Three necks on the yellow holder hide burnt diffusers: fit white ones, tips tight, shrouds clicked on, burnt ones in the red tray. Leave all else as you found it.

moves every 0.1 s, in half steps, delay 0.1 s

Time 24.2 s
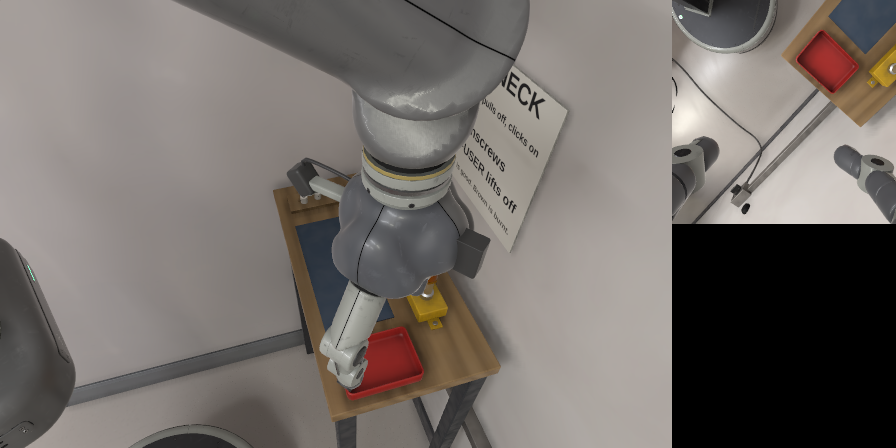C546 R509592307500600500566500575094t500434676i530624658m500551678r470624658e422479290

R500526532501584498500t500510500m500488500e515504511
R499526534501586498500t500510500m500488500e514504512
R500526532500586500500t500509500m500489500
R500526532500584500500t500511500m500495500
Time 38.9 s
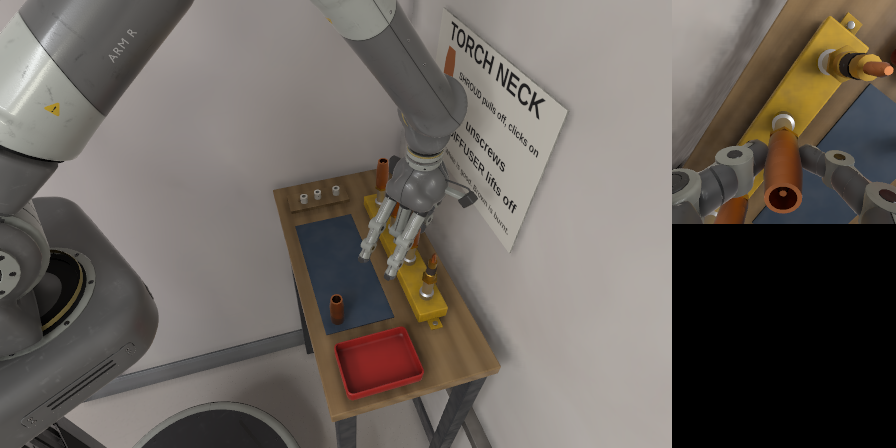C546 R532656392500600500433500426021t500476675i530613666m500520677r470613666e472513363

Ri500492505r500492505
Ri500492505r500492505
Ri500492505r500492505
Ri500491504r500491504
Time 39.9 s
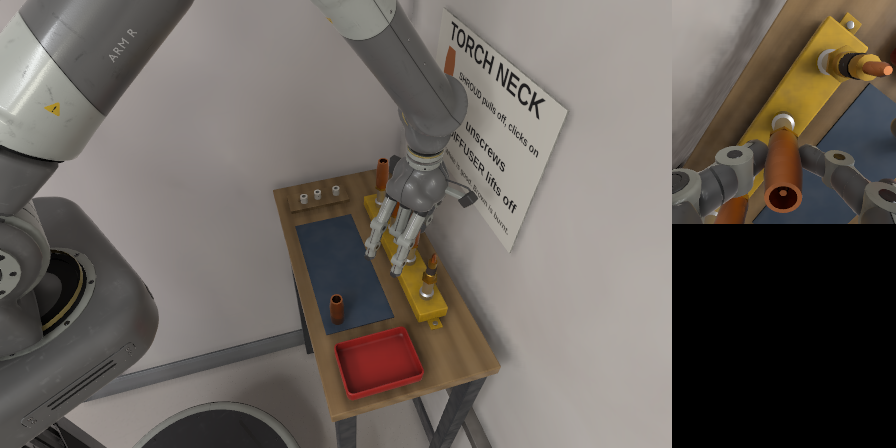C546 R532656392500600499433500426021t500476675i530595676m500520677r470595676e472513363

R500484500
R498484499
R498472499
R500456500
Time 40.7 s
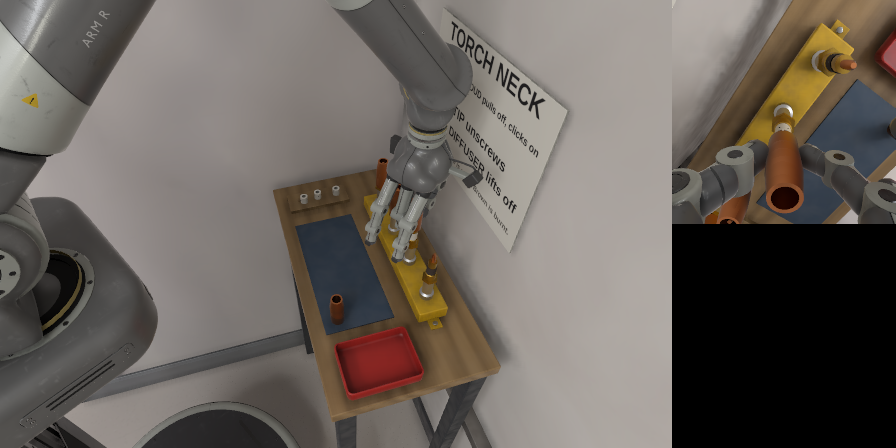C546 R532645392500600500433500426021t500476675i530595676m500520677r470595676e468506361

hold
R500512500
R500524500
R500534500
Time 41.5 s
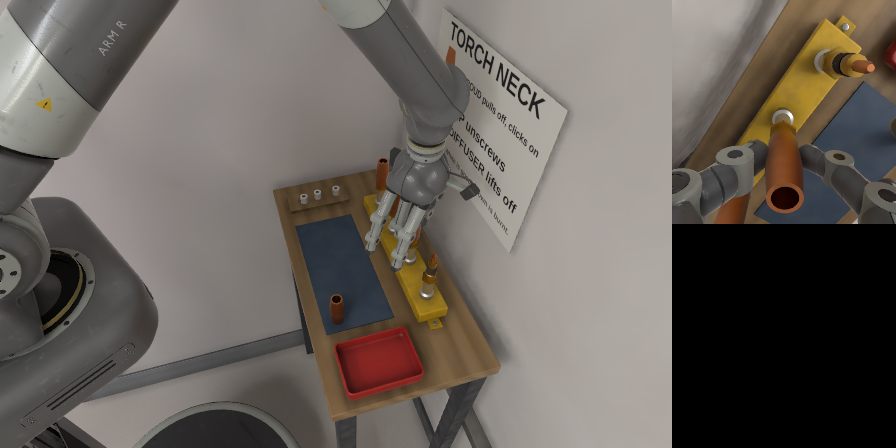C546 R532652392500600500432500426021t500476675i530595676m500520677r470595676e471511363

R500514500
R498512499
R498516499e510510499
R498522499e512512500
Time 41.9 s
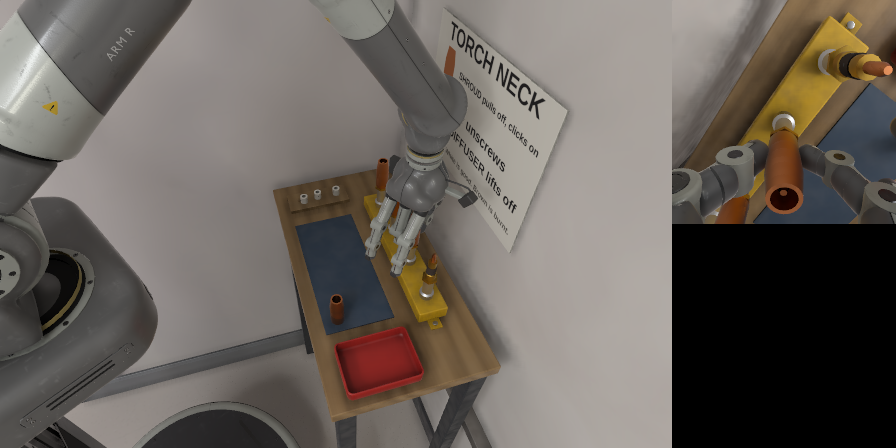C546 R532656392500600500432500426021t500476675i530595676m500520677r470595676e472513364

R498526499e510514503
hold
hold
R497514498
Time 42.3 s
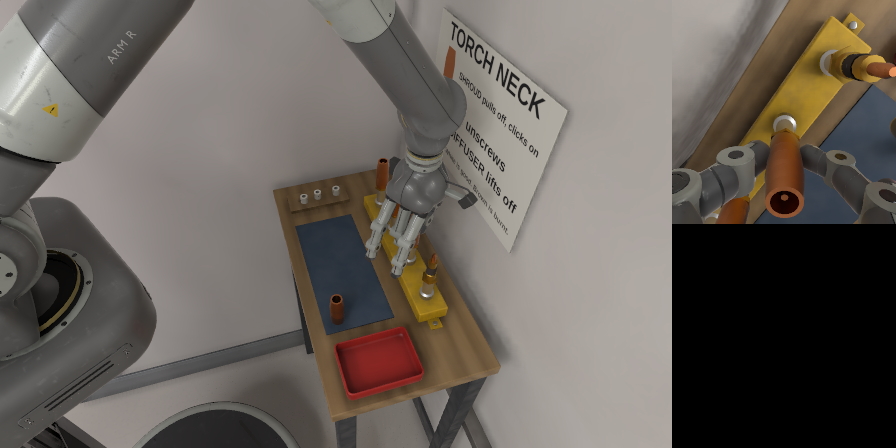C546 R532656393501600500433501426021t500478674i530595676m500521677r470595676e473514364

R497506498
R497500498
R497494498
hold
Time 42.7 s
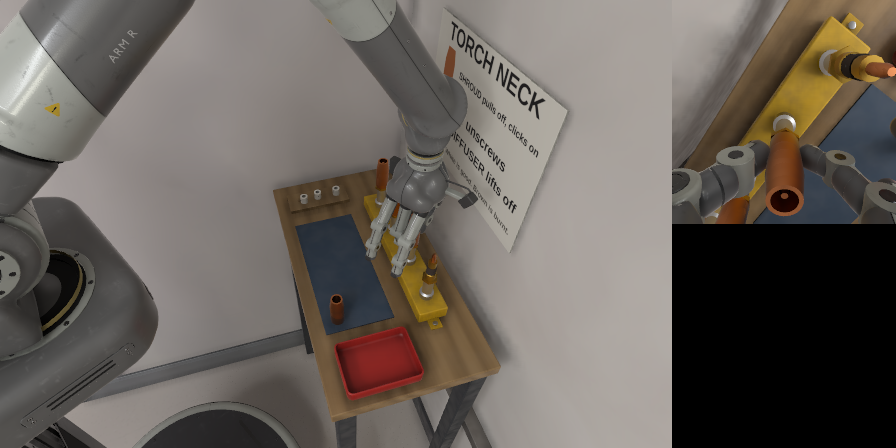C546 R532656393500600500433500426021t500477674i530595676m500521677r470595676e472513363

hold
R498498499
hold
hold
hold
R500498500
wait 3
Rt500524490m500464482
R498498499t500512496m500482493
R498496499500498500500t500499500m500500501
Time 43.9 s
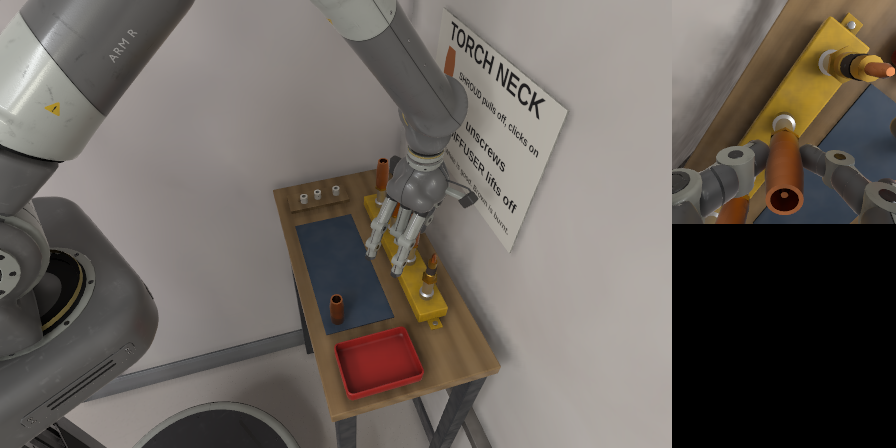C546 R532656393500600500433500426021t500477675i530595676m500521677r470595676e472513363

Rt500498500m500501500
R498494499500502500500t500497500m500503500
R498480499t500497499m500503499
R498460499t500495500i500510495m500507500r500510495
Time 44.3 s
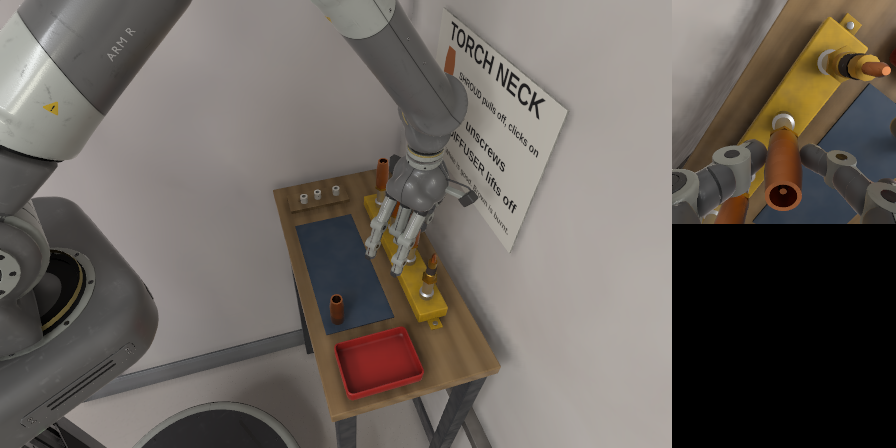C546 R532655392500600500432500426027t500473675i530595676m500524678r470595676e472513363

R500432500t500494500i500517491m500506500r500517491
R500414504t500496501i500517491r500517491
R491412527i500516489r500516489
R485418551i500514490r500514490
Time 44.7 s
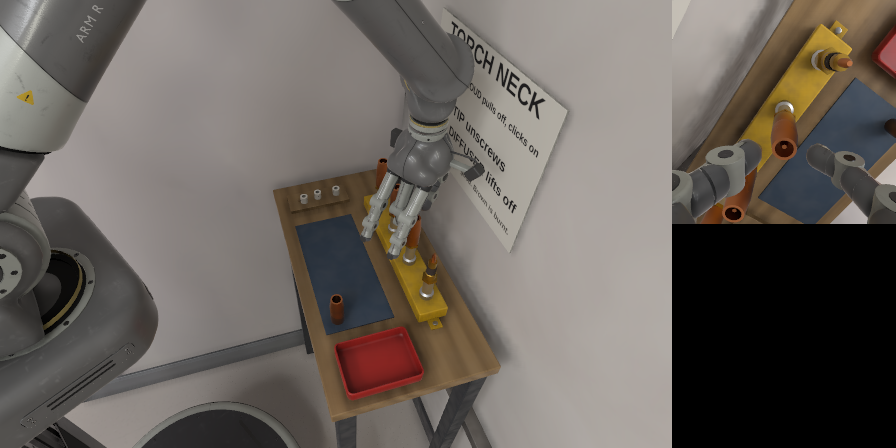C546 R531639393500600500432500426038t500469675i530611668m500530678r470611668e466505361

R481428574i500511491r500511491e468484512
R478446584i500507494r500507494
R481490570i500502498r500502498
R488534550i500505496r500505496
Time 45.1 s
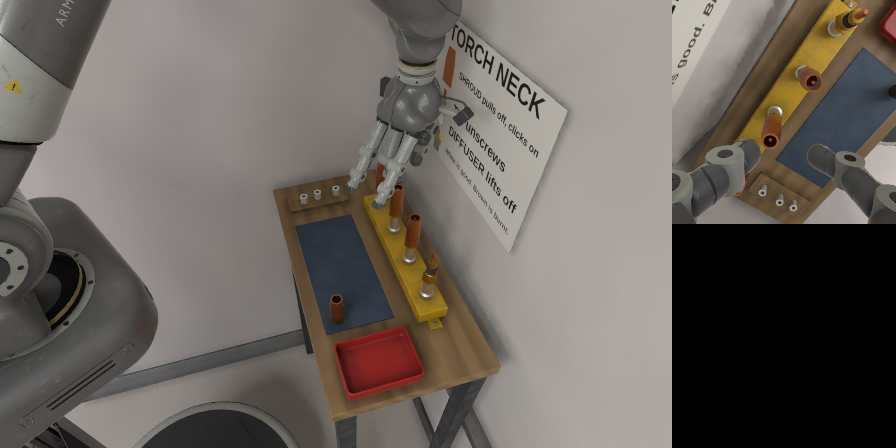C546 R527625409500600500432500426039t500468676i530620661m500530678r470620661e459501363

R494576527i500505496r500505496
R498598508i500504496r500504496
R498602499
R501590498i500501499r500501499
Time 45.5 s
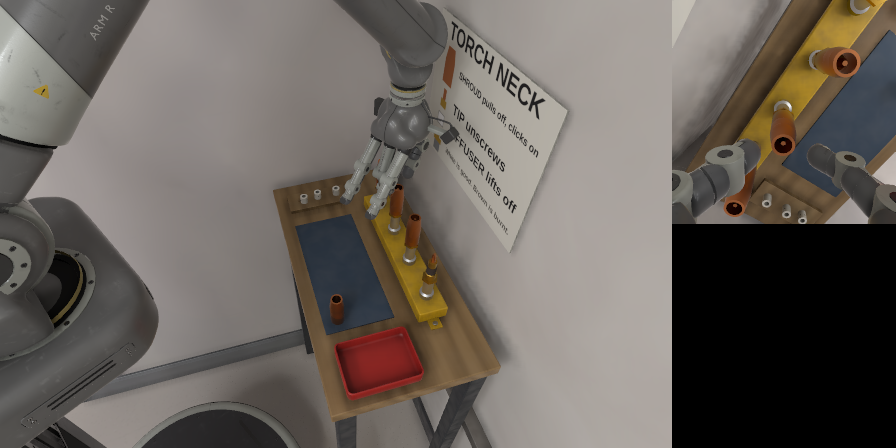C546 R526642414500600499432499426039t500468676i530623658m500530678r470623658e462509370

R501568498i500504496r500504496e526534510
R501542498t500504500i500503497m500496500r500503497
R499520497t500512500m500489500
R498506499500498500500m500489500
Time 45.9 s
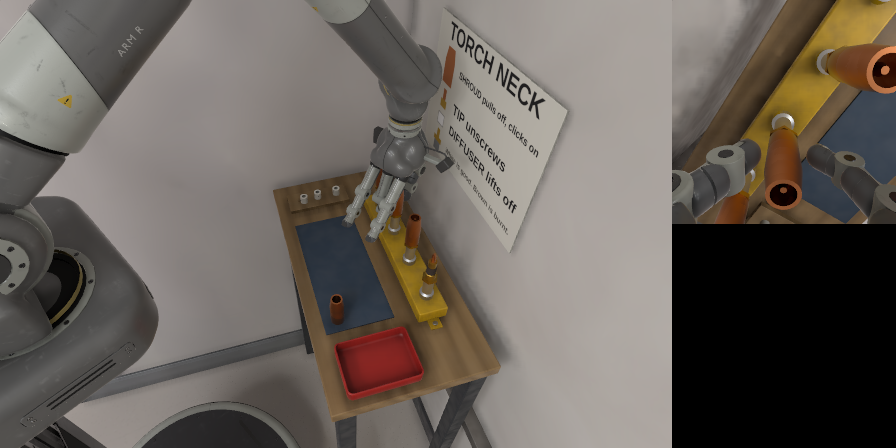C546 R526655414500600499432499426036t500469676i530622660m500528678r470622660e467517374

Rt500503499m500495499
Rt500509496i500501499m500486494r500501499
Rt500519491i500498502m500471486r500498502
Rt500526488i500494504m500464481r500494504
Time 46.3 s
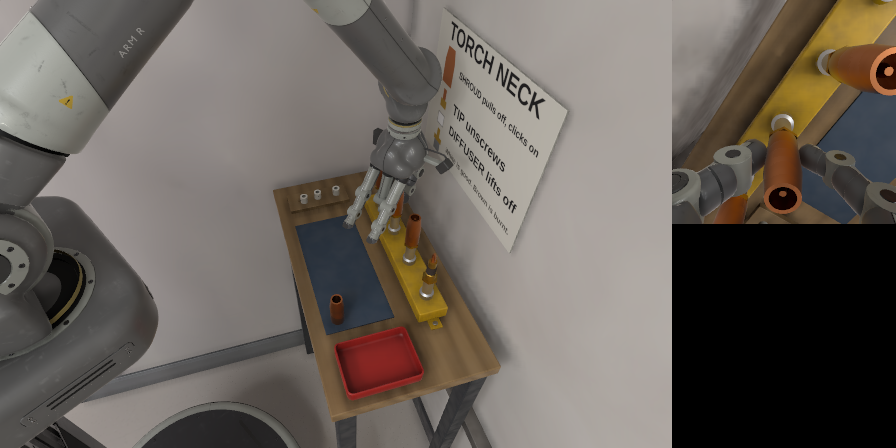C546 R526656414500600499433499426023t500475675i530620661m500521677r470620661e468518374

Rt500525489i500493505r500493505
Rt500526489i500493505m500464482r500493505
Ri500492505r500492505
R500498500501502498500i500492505r500492505
Ri500492505r500492505
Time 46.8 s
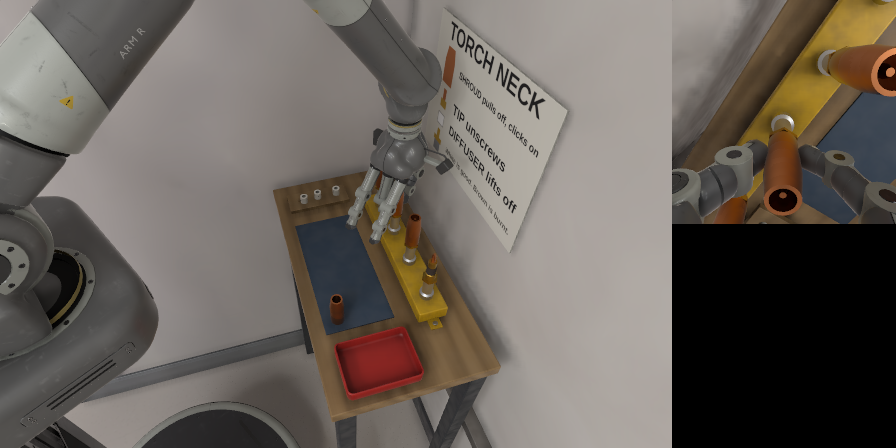C546 R526656414500600499433499426021t500476675i530611668m500520676r470611668e468518374

Ri500492505r500492505
Ri500493504r500493504
hold
hold
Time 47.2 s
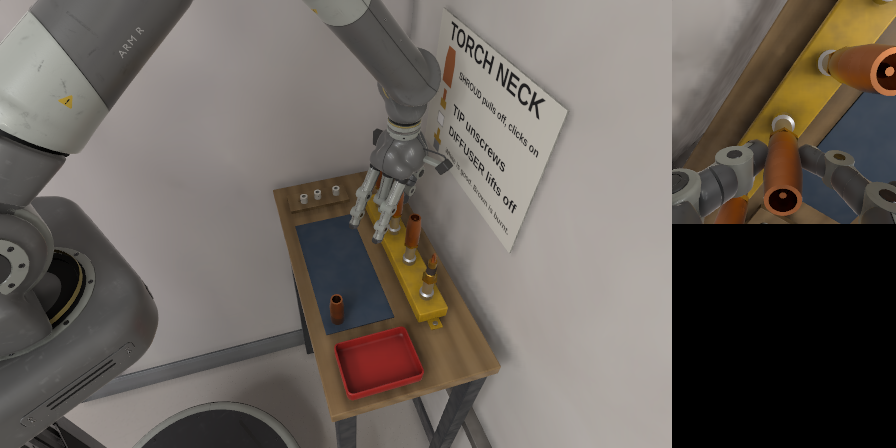C546 R526656414500600499433500426021t500476675i530602673m500520676r470602673e468518374

Ri500498501r500498501
hold
R498496499
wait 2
R498492499
R498490499
R498486499
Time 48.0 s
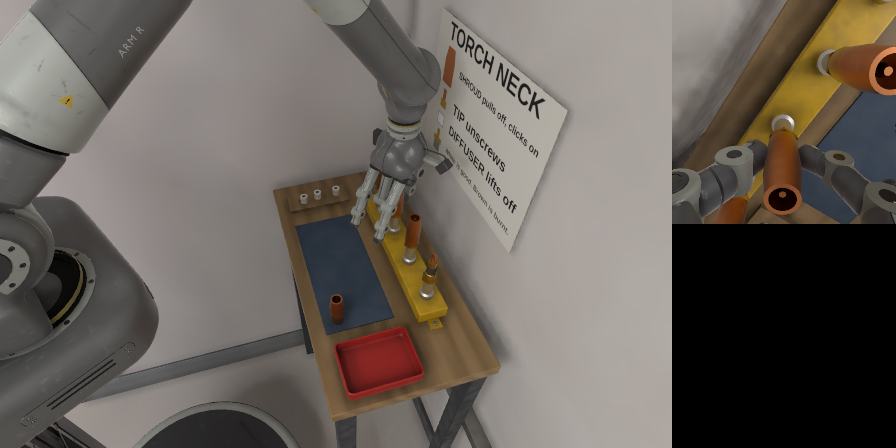C546 R526656414500600499433500426021t500476675i530598675m500520677r470598675e467517374

R498484499
R500488500
R502488501
R500472500
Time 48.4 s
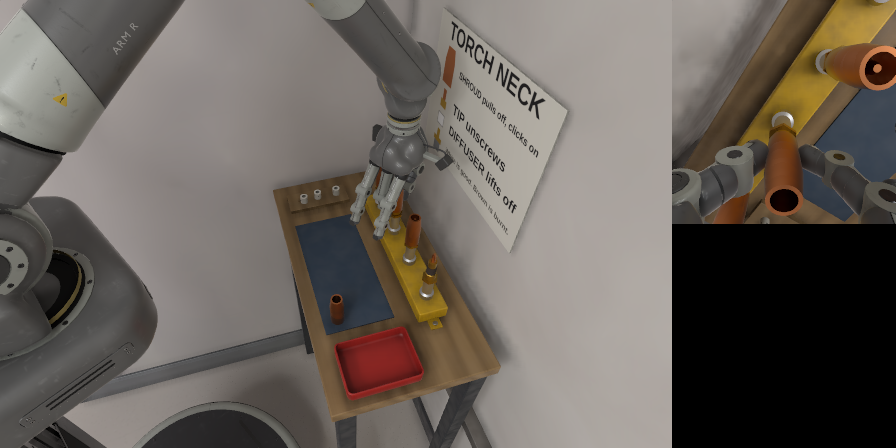C546 R526653414500600500433500426021t500476675i530598675m500520677r470598675e467516373

R498456499
R498454499
R500462500499500502500
R500478500
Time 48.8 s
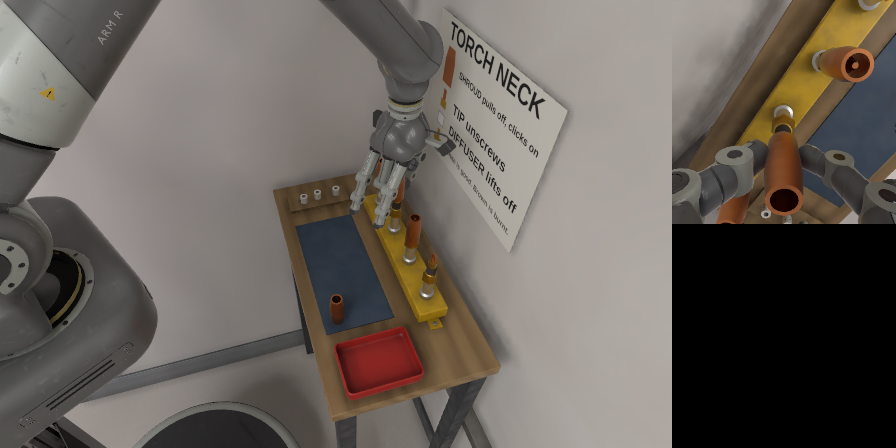C546 R526645414501600500432500426021t500476675i530598675m500520677r470598675e464512372

hold
hold
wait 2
R500500500
R500502500
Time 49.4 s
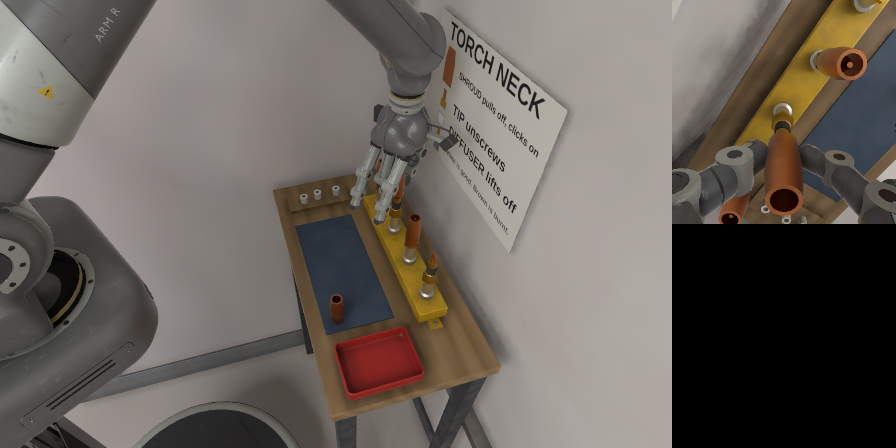C546 R526643414500600499432499426021t500476675i530598675m500520677r470598675e463511371

hold
hold
hold
R500480500
R500458500
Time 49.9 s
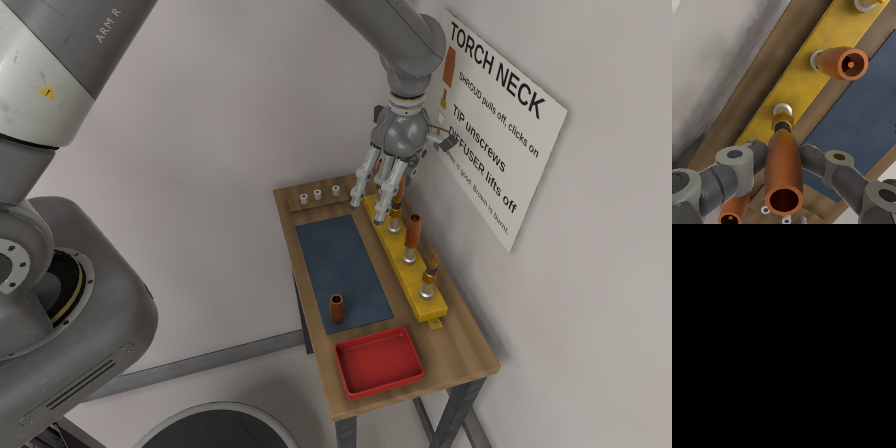C546 R526643414500600499432499426021t500476675i530598675m500520677r470598675e463511371

R494436499
R482434495
R457482487e476470482
R433542480
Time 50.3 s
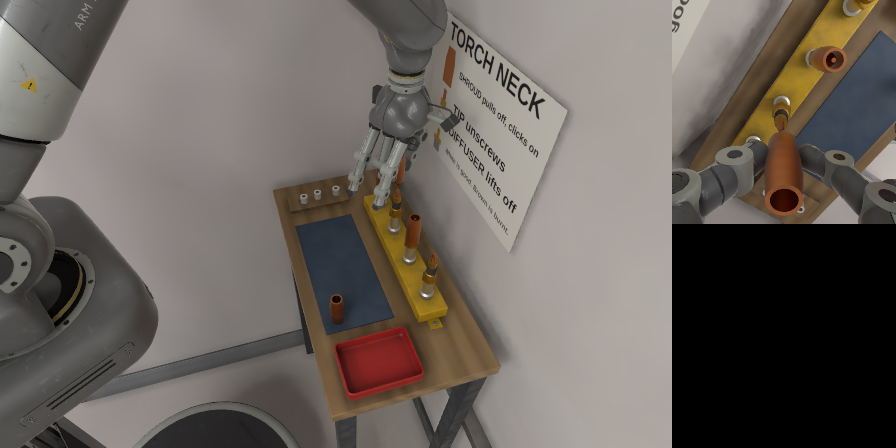C546 R525633414500600500432500426021t500476675i530598675m500520677r470598675e458504368

R425570478
R423572482
R422572479e471506534
R423572477e466512543
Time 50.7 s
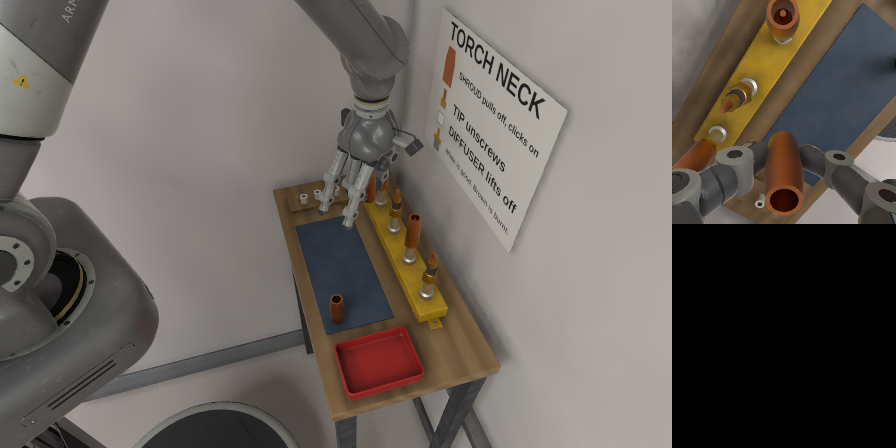C546 R508644409500600499432500426021t500476675i530598675m500520677r470598675e455502369

R424572480e472516542
R425572478e477522540
R430570477e485524535
R437570481
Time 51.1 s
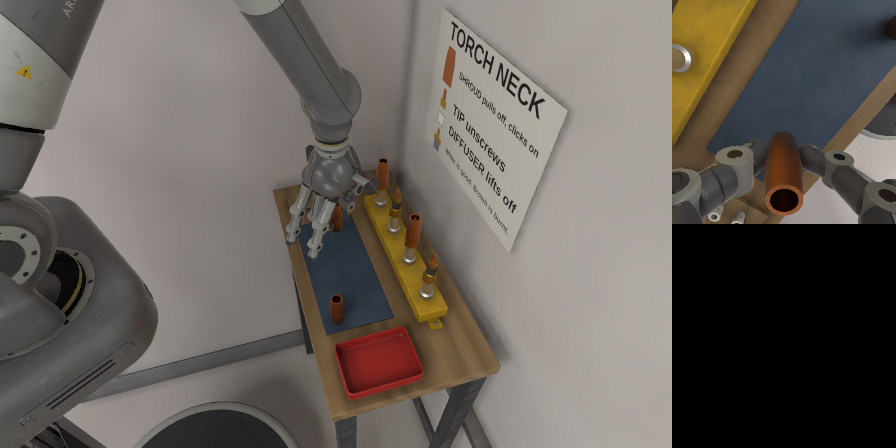C546 R493658405500600499432499426021t500476675i530598675m500520677r470598675e449506378

R462562490
R485552494
R497536498
R500522500
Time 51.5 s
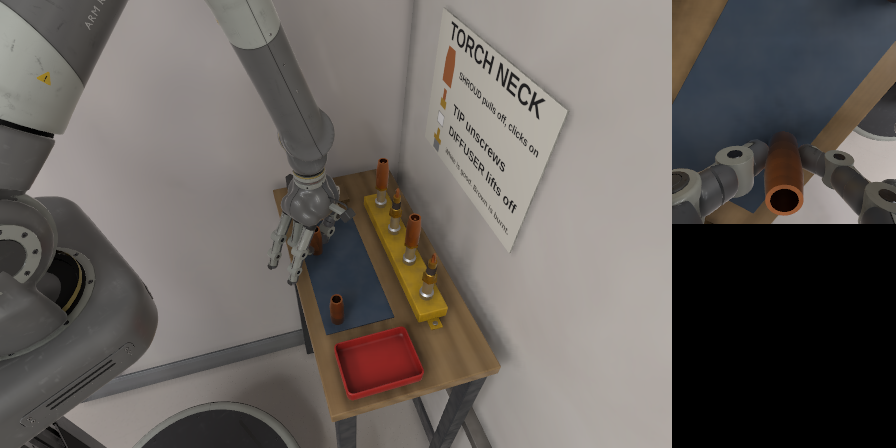C546 R482674402500600499432499426021t500476675i530598675m500520677r470598675e451513384

R500510500
hold
R500498500
hold
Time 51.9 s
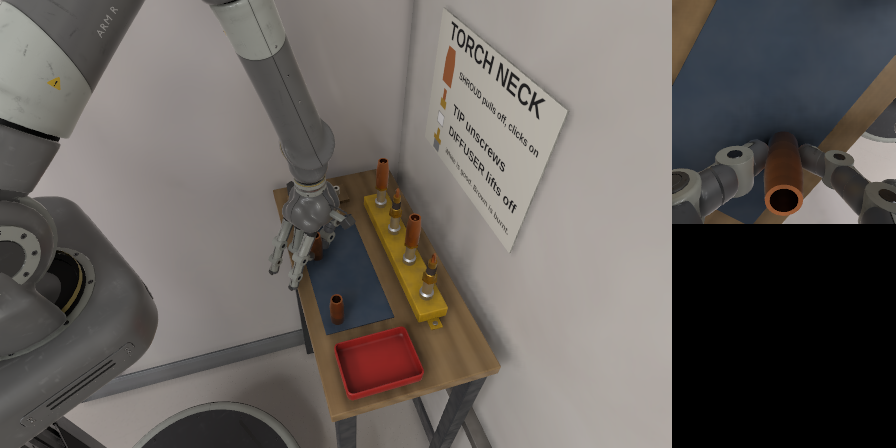C546 R482678402500600499432499426021t500476675i530598675m500520677r470598675e453516385

Rt500520492i500499500m500472487r500499500
R500500500500498500500t500507498m500490497
Rt500499500i500501500m500501500r500501500
Rt500498500i500501500m500502500r500501500
R500496500500502500500t500497500m500502500
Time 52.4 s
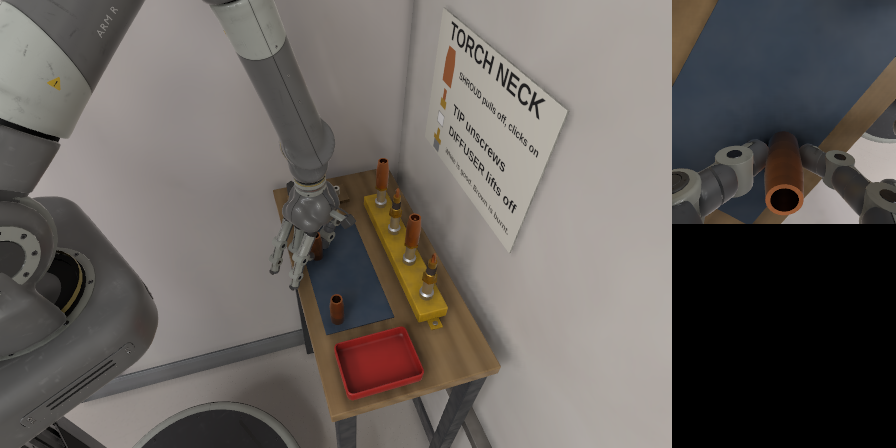C546 R482678402500600499433499426023t500475675i530597675m500522677r470597675e453516385

R500478500t500496500m500503500
R500456500t500494500i500512492m500506500r500513492
R498428499t500495500i500519488r500519488
R503404502i500520487r500519487
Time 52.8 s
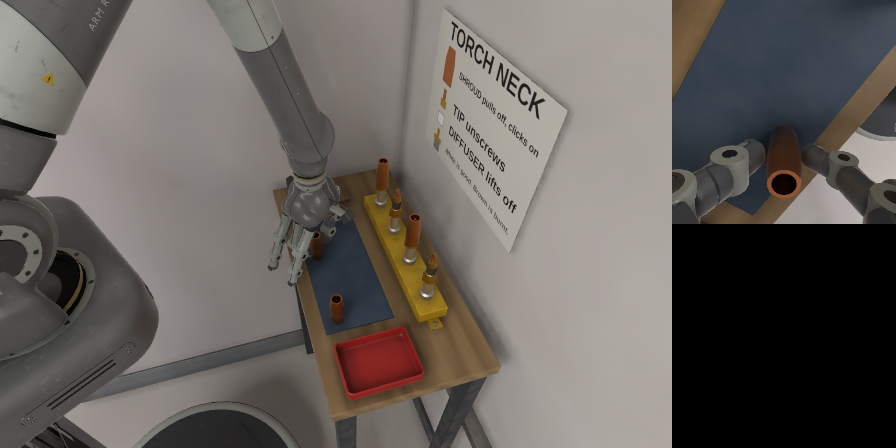C546 R482673402500600499432500426031t500471675i530600674m500525677r470600674e450512383

R515396513i500515489m500502501r500513490e450438462
R530398528i500509493r500509492e461454467
R551410545i500505496r500507494
R562422556
